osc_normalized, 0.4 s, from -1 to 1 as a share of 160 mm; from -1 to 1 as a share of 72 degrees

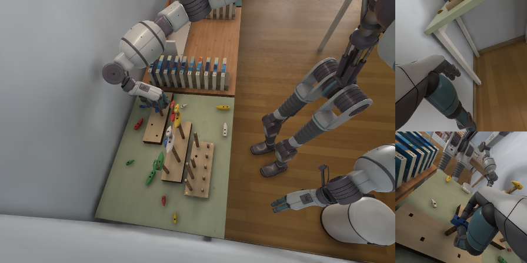R 708 -168 865, -4 13 -99, -89 45 9, 7, tips 24 38 133, 27 74 135, 9 55 79. L 249 382 652, 0 0 -100, -100 0 0, 119, tips 21 14 152, 30 -130 154, 6 -130 154. Base. Camera 618 406 1627, -6 -46 -89, -96 27 -8

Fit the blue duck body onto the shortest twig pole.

[0.000, 0.000, 0.005, 0.000, 0.000, 0.000, 0.83, -0.004, -0.060, 0.019, -0.009, 0.061, 0.025, 0.000, 0.000, 0.000, 0.000, 0.000, 0.000, 0.000, 0.000, 0.000, -1.00, 0.000, 0.000, 0.000, 0.000, 0.000, 0.000, 0.000, 0.000, 0.000, 0.000, 0.000, 0.000]
